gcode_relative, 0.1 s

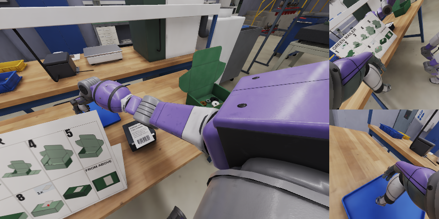R 722 -88 45, -2 19 -98, 97 24 3, 61, tips 15 9 124, 24 85 125, 6 85 125, -10 40 66. L 249 372 134, 0 0 -100, -57 82 0, 42, tips 15 -18 124, 21 -75 125, 4 -75 126, -13 -76 122. Base. Head -50 45. Camera 149 -62 483, 45 -54 -71, -77 -64 0

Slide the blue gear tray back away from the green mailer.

T1 G91 G1 X-0.9 Y-2.3 Z0.8 A-0.1 B0.0 C-0.5 S65.4
T1 M100 (thumb) -0.1 -3.1 -0.1
T1 M100 (index) 0.1 3.3 0.0
T1 M100 (middle) -0.1 3.1 0.1
